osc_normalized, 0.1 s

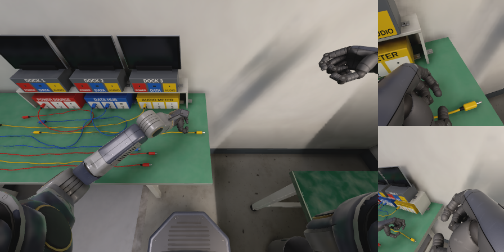R 480 -385 1142, -16 81 -56, 98 20 0, 11, tips 17 29 107, 18 66 108, 6 43 74, -10 40 66, -22 39 60. L 508 6 853, 1 -49 -87, -100 -2 0, 8, tips 17 -31 107, 18 -63 108, 7 -44 74, -10 -41 66, -21 -39 59. Base. Head 0 54. Camera 107 -2 1411, 59 0 -81, 0 -100 0

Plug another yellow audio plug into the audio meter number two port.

[0.000, 0.000, 0.000, 0.000, 0.000, 0.000, 0.76, 0.000, 0.000, 0.000, 0.000, 0.000, 0.000, 0.000, 0.000, 0.000, 0.000, 0.000, 0.000, 0.000, 0.000, 0.000, 0.002, -0.022, -0.011, 0.000, 0.000, 0.000, 0.84, 0.000, 0.000, 0.000, 0.000, 0.000, 0.000, 0.000, 0.000, 0.000, 0.000, 0.000, 0.000, 0.000, 0.000, 0.000, 0.000, 0.000, 0.000, 0.000, 0.000]
